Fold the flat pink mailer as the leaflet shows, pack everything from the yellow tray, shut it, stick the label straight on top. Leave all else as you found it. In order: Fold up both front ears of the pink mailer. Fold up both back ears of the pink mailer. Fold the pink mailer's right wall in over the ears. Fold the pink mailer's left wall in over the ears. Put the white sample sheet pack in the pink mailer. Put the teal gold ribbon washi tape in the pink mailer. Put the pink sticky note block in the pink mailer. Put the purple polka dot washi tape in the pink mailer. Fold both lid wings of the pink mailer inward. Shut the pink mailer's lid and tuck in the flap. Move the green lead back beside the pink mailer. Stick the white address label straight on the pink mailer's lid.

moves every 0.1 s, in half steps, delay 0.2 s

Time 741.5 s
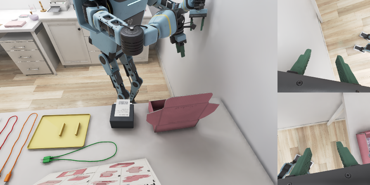C548 R568618442532594486511482402059e496573395 L606612508505594465410519539058e586605587

B510485478
B513479470
B516474462
B519471456
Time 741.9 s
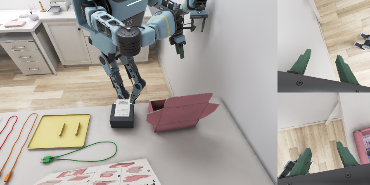C548 R564618432532594484507481402059e488573387 L606612497503593464412519543058e590605574

B521468451
B522465448
B523463446
B523463446
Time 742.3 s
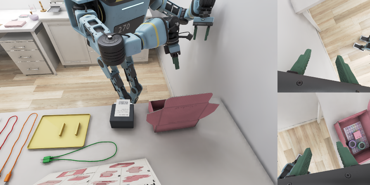C548 R551618405529594480493482402059e468573370 L601612463498594465418519554058e596605540

B522464447
B521466449
B519469453
B517472459
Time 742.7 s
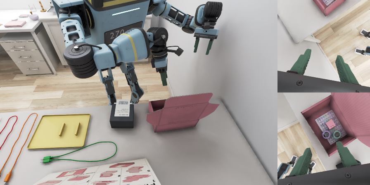C548 R530618375526594476477482404059e443573354 L589612424492594466428519567058e596605502

B515477466
B511483474
B507489483
B504495492
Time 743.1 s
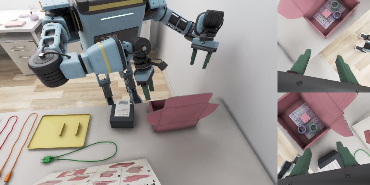C548 R512618356523594473466482408059e425573346 L576612398489594467436519575058e593605477

hold
hold
hold
hold
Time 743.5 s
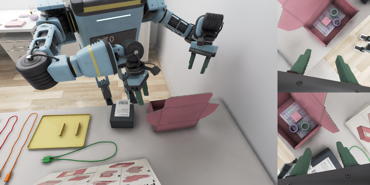C548 R509618353522594473464482408059e423573345 L574612393488594467438519576058e593605473

hold
hold
hold
R503498492503492501500 L511506480e507484495
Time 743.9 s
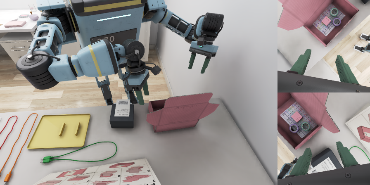C548 R509618353522594473464482408059e423573345 L574612393488594467438519576058e593605473

R506496484508482503500 L524512455e513468486
R509496475511474504500 L537518434e508470468
R509496470511470504500 L543520423e496486450
R509492466513466505500 L543520417500504500500
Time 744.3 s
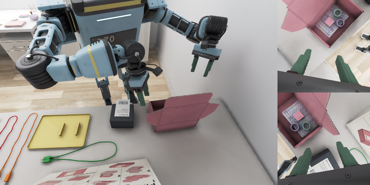C548 R510618350523595480476485404059e422573345 L578615385488594467438518576058e594600470

R509492466513464505500 L540520415502508499500
R511492469513466505500 L534514418508518499500
R510494472512468503500 L524506424513530499500
R508496477508476503500 L515496437514536498500
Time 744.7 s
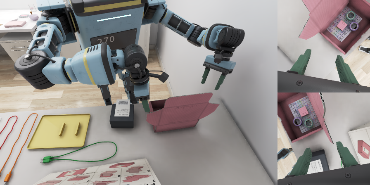C548 R512616343523597495501495400059e423572345 L587619368485595471444516581058e591597454

R504498483505482502500 L505492450514540498500
R501496493503490501500 L502490458514540496500
L501492462514536496500
L501492471512528497500
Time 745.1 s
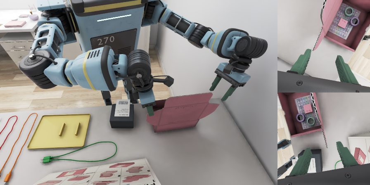C548 R513615339521598503515500401059e426572346 L590618356480597487469506595058e584587435

L499494478508520499500
L502498488504512498500
hold
L503500501500500500500
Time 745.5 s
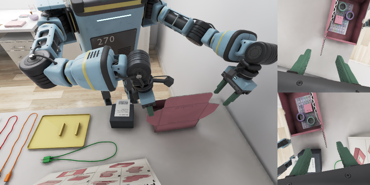C548 R513615339521598503515500401059e426572346 L590616351479598497485500599058e576578424

hold
hold
R504516498503500501472 L495516498502500499472
R507532497 L495534498
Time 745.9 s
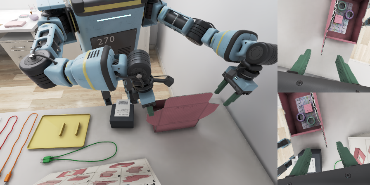C548 R513615339521598503515500401059e426572346 L590616351479598497485500599058e576577424

R510540498503500501500 L495544498503500501500
R510538498503500501500 L495540498503500501500
R510536498503500501500 L495538498504500500500
R508532499503500501500 L496534500
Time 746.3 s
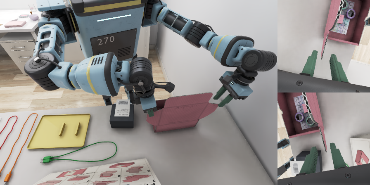C548 R515623339520598505515502401031e428576346 L589624351479598499485498599030e575581423

R504518498502500499500 L497522499
hold
hold
hold
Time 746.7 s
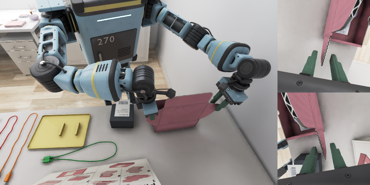C548 R516627338520598506515503401031e429578347 L588629350479598500485497599030e573582422

R500502500500500500470 L497500499500500500470
hold
L500500500
hold
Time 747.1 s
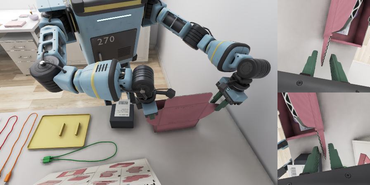C548 R516627338520598506515503401008e429579347 L588629350479598500485497599015e573582422

hold
hold
R500500500500502500500 L501500502500498500500
R501500506500512500500 L500500504500488500500
R500500511498522501500e495492498 L498498510498478501500
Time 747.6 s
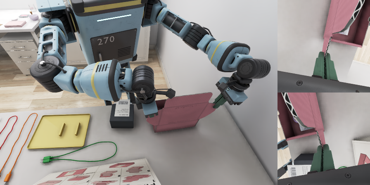C548 R516627338520598506515503401002e429579347 L588629350479598500485497599002e573583423

R501500517496532500500 L496498515497466499500
R500500520496540500500 L494500518496460500500
R502498521498544501500 L493500518497456499500
R503498518498546501500 L493500518498454501500
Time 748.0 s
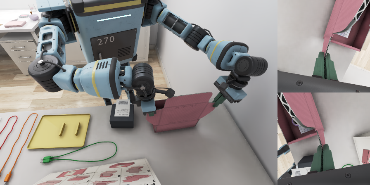C548 R516627341521598500496501400002e428578347 L588629353481598495466499594002e579589430

R505500517500546500500 L491500515500454500500
R507500517500546500500 L490500513500454500500e515518530
R507500517500546500500 L488500514500454500500e513518529
R510500518497546499500 L488500514498454501500
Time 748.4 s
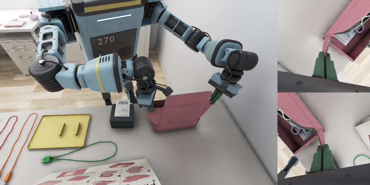C548 R517627344520598493467500405002e429578347 L586629356483598488441500580002e582594436

R510502518497546499500 L487502514498454501500
R512502517497546499500e525496507 L487502514496454502500
R512502517495546498500e525494509 L486502513496454502500
R512502517494546496500 L485502511494454502500
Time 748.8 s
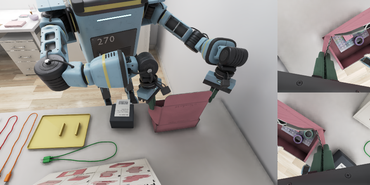C548 R519627349516597485434499425002e434578349 L583629359489597480415501552002e584600444

R513502516494544496500 L483504512494454502500
R513506516492544497500 L484506513493454503500
R513504516491546493500 L483506512490456502500
R513504516489544494500 L483506512488456503500
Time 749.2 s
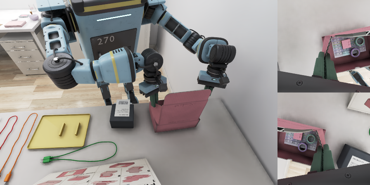C548 R521628352511596476413498450002e440578351 L579630362496596473402502521002e584606449

R513506516488544492500 L483508512487456506500
R513508516485542491500e531504517 L484510513485458506500
R512512519480540489500e531504517 L485514515478460505500
R509516522473534488500 L486518519472464505500
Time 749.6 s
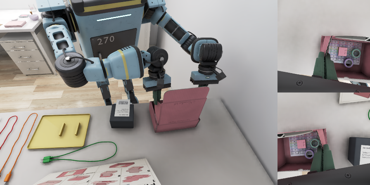C548 R524629356506593465402499481002e448580355 L575631364504593464401500489002e583612454

R505522526466526486500 L491526524467474503500
R501526528462518488500 L496530526461482499500
R499530529459508489500 L499534529459490496500
R495534528456500495500 L503538527457498492500
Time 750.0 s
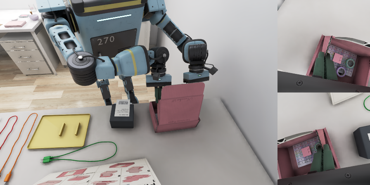C548 R526633361505583444400507502002e455583360 L572635368512583445405493468002e581622470

R493536525455496497500e534518533 L506542524457504490500
R492538521455494497500e535520535 L508542523458504488500
R492538517456494499500e534526540 L506544519460504487500
R491540515459496500500e531534543 L506544515462502488500
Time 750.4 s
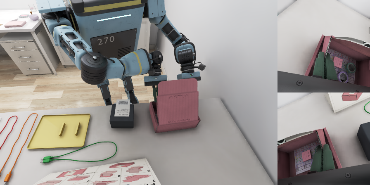C548 R526641366508560421401511498002e462587367 L571642374515560421405488473002e576627493

R494530511464498498500e525530539 L507536510469502489500
R494522507476498499500 L506528508482500493500
R496504500496498502500 L505508502501500497500
R498484494517498504500 L507488495520498502500
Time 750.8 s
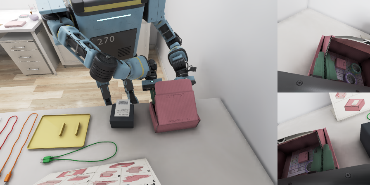C548 R524648369511537408401510492002e467593375 L571649377516535408403489479002e567633504

R497468488531500506500 L508472488534500503500
R498464486536498508500 L509466485540500502500
R498468486533498506500e470464461 L508470488536500502500
R497476488525500502500 L507478491527500502500
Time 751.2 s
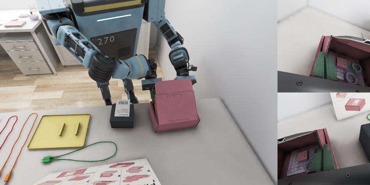C548 R524644368511550414401507491002e462588368 L571646376514549414402492479002e578625496

R498486494514500503500 L505490496516498502500
hold
hold
hold
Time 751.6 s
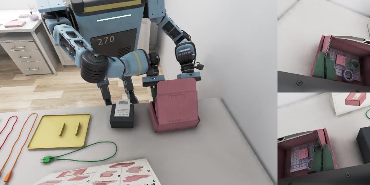C548 R524640366510563423401505491002e460584364 L572642374513563423402494479002e582622490

R500500500500500500500 L500500500500500500500
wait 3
R500500500500500500518 L500500500500500500518
hold
hold
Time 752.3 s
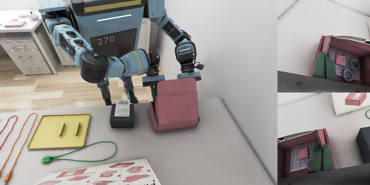C548 R524640366510563423401505491002e460584364 L572642375513563423402494479002e582622490

hold
R499494507 L501494506500498500500
R496482521499502498500 L499480524
R492472532501500497500 L500466537503502497500
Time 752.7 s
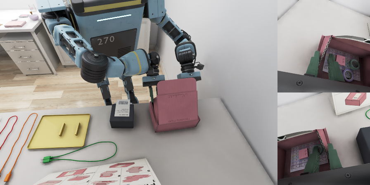C548 R524640366510563423401505491020e460584364 L572642375513563423402494479020e582622491

R489472531505496496500e497482493 L506460539504512489500
R485482515508490492500e485468480 L513460531507522482500
R478492499511484489500e461464465 L522464521511530474500
R468500487516476487500e430476449 L527464512511536469500
